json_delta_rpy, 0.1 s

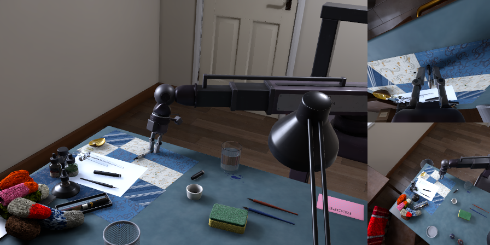R 439 -603 14, 23 -8 -97, 29 96 -1, 15. Camera 1470 3 703, -81 -39 -44, -45 89 4

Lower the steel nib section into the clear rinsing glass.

{"arm": {"position": {"x": 0.0, "y": 0.0, "z": 1.0}, "grip": 0.01}}
